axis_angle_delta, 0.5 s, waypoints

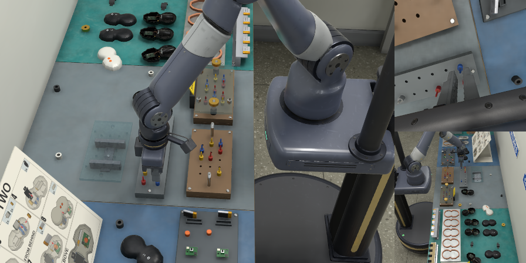R 446 219 863, 1 1 -100, 2 100 1, 12. Base. Camera 313 1020 1902, 3 -67 -74, -100 -5 0

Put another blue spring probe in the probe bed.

position: -0.1 0.0 -1.7
base: 0.0 0.0 0.0
